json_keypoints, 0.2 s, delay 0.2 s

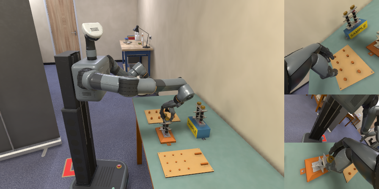R 546 -148 158, 1 2 -100, -85 52 0, 32, tips 17 22 124, 26 71 124, 6 71 124, -13 40 67. L 446 136 204, 0 0 -100, -97 -25 0, 35, tips 17 -21 124, 26 -72 124, 6 -73 124, -13 -40 67. Base. Camera 478 -1142 754, -8 91 -40, 100 9 0
{"right": {"points": [545.2, -150.2, 278.3, 568.5, -161.5, 158.3, 524.1, -134.2, 158.4], "thumb": [17.2, 22.1, 123.5], "index": [25.7, 70.5, 124.4], "middle": [5.6, 71.1, 124.3], "ring": [-13.1, 40.1, 67.0]}, "left": {"points": [446.3, 136.9, 323.6, 419.4, 129.7, 203.7, 472.6, 143.2, 203.5], "thumb": [17.0, -21.1, 123.6], "index": [25.9, -72.4, 124.3], "middle": [5.6, -72.6, 124.3], "ring": [-13.1, -40.2, 67.1]}, "base": [0.0, 0.0, 0.000]}

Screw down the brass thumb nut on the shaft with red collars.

{"right": {"points": [546.3, -150.3, 277.6, 571.5, -150.5, 157.4, 519.5, -149.1, 157.8], "thumb": [17.3, 22.2, 123.5], "index": [25.3, 70.9, 124.3], "ring": [-13.1, 40.1, 67.1]}, "left": {"points": [446.1, 137.0, 324.0, 419.0, 129.6, 204.1, 472.6, 143.2, 203.9], "thumb": [17.0, -21.3, 123.4], "index": [25.8, -72.4, 124.3], "middle": [5.6, -72.8, 124.2], "ring": [-13.1, -40.2, 67.2]}}
